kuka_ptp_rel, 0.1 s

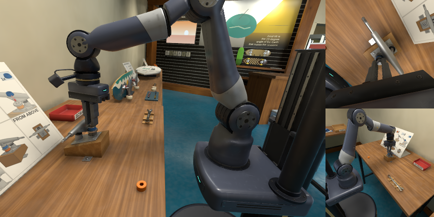R joints -7 33 75 0 72 -65, 539 59 107, 0 0 -100, 95 -30 0, 13. Torso joints 449. Base. Camera 319 515 323, -1 -95 -33, -100 -2 7

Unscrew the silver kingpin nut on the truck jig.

PTP_REL {A1 0.00, A2 0.12, A3 -0.19, A4 -0.03, A5 0.27, A6 -11.70}
GRIP(0.0)
